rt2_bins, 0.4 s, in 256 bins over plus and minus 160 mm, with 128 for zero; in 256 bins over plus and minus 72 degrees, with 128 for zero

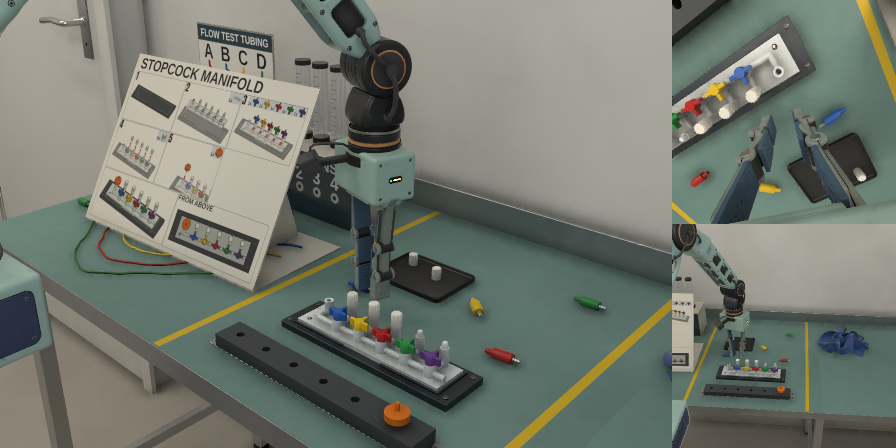R 503 -169 56, -1 0 -100, 30 95 0, 25. Base. Camera -179 -740 520, 67 62 -40, 68 -73 -1

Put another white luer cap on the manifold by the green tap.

0 128 123 128 128 128 128 209 128 128 128
